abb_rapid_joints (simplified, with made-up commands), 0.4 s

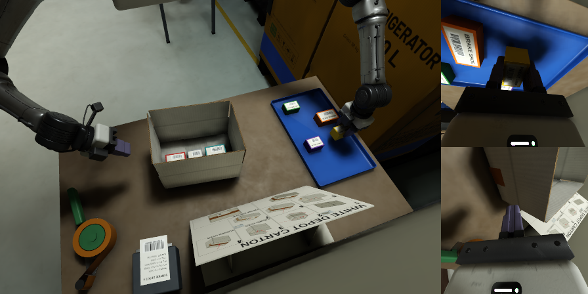R joints 17 57 -37 113 87 -60 38, 414 -238 186, 9 66 -74, 10 74 67, 0. L joints 66 58 -104 67 93 -53 -77, 508 508 73, 1 -4 -100, 100 6 1, 36. Torso joints 481. Base. Camera 820 -102 808, -46 18 -87, 33 94 2
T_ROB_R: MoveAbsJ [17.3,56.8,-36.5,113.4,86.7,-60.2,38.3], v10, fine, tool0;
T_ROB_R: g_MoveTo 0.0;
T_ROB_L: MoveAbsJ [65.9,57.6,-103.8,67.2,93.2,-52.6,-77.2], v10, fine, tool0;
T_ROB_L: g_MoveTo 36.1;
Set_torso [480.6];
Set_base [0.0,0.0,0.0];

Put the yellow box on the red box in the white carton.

T_ROB_R: MoveAbsJ [17.5,56.8,-36.5,113.6,86.7,-60.3,38.6], v10, fine, tool0;
T_ROB_L: MoveAbsJ [77.4,62.5,-107.0,86.5,87.5,-60.5,-63.1], v300, fine, tool0;
T_ROB_L: g_MoveTo 24.3;
Set_torso [478.9];
